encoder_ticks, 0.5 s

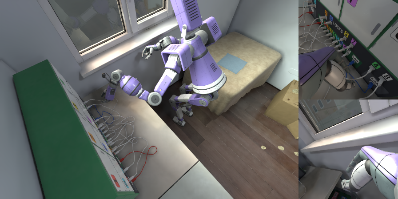R joints 78 8 -64 130 14 -81 108, 398 198 173, 0 84 -54, 100 0 0, 12, tips 15 28 124, 15 66 125, 6 44 74, -10 41 66. L joints 9 62 53 103 26 -100 136, 352 704 169, 65 39 -65, 71 -62 34, 12, tips 15 -27 125, 15 -66 125, 6 -43 74, -10 -40 66. Torso joints 343. Base. Camera -327 858 1006, 41 -36 -84, -74 -66 -7
2935,2137,1325,3527,2208,1127,3278,12,15,28,124,15,66,125,6,44,74,-10,41,66,2156,2758,2648,3221,2347,911,3600,12,15,-27,125,15,-66,125,6,-43,74,-10,-40,66,343,0,0,2048

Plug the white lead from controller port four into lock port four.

2934,2137,1323,3526,2207,1128,3278,12,15,27,124,15,66,125,6,44,74,-10,41,66,2104,2634,2812,3392,2423,888,3404,12,15,-28,125,15,-66,125,7,-44,74,-10,-40,65,344,0,0,2048
